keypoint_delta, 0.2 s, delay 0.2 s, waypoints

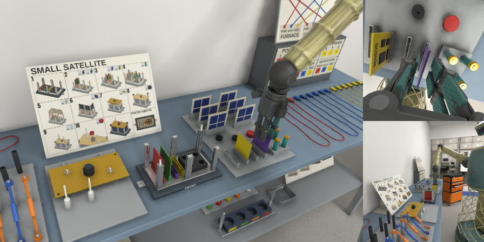R 349 620 845, 0 100 0, 88 0 48, 24. Camera 1518, 5 57 82, 100 -9 0

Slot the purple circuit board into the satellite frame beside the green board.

R499502500522500511480500488
